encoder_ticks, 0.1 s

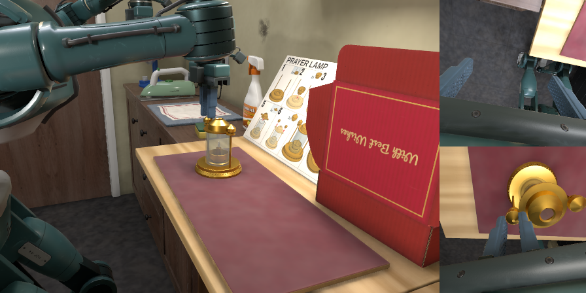R joints 98 6 -91 79 -81 91 -123, 463 36 149, -1 0 -100, 28 -96 0, 18. L joints 115 70 -84 113 -69 113 -132, 359 322 280, 0 0 -100, 0 -100 0, 110. Torso joints 351. Base. Camera 169 -777 363, 35 87 -33, 93 -37 2
3164,2120,1007,2949,1121,3088,645,18,3362,2843,1090,3335,1263,3337,549,110,351,0,0,2048

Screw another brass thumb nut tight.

3156,2123,1016,2954,1109,3091,319,18,3362,2842,1090,3334,1263,3337,549,110,351,0,0,2048
